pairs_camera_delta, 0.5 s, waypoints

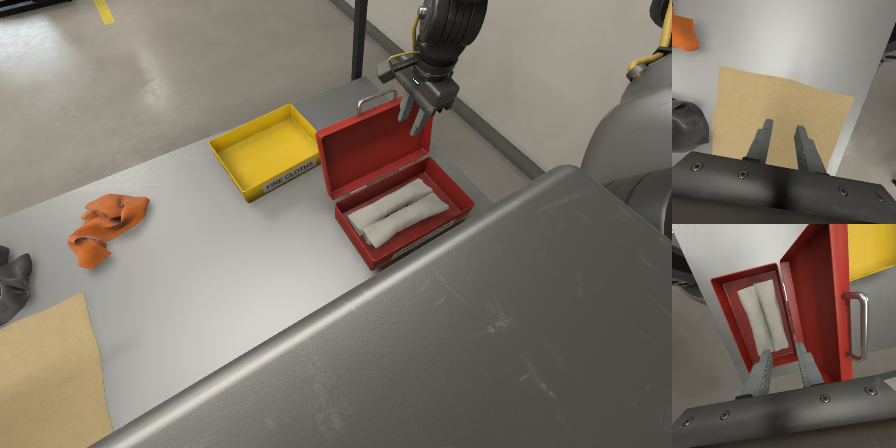R 150 -206 619, -6 42 90, -50 -80 34, 33. L -591 247 511, 11 41 90, 51 75 -41, 31. Base. Head -31 61. Camera 741, 0 -48 -87

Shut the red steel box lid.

R: position x=-52 y=-92 z=+15 rotation rx=+0.7 ry=+0.7 rz=-0.4 grip=-3 | L: position x=+0 y=+0 z=+0 | base forward=+0 left=+0 turn_left=+0.0
